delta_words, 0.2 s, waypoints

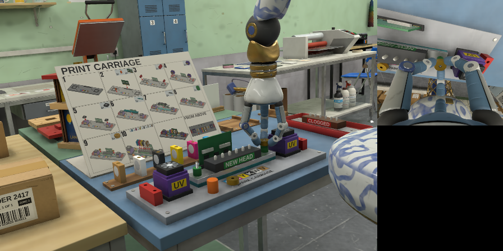R 158 255 828, -1 100 2, 96 1 28, 19, tips 0 -17 145, 16 8 146, -14 10 146. Base. Camera 304, -2 24 97, 100 8 0

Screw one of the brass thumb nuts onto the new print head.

R right 0 cw 27 close 15t500509496i480497491m514488491 B500500500
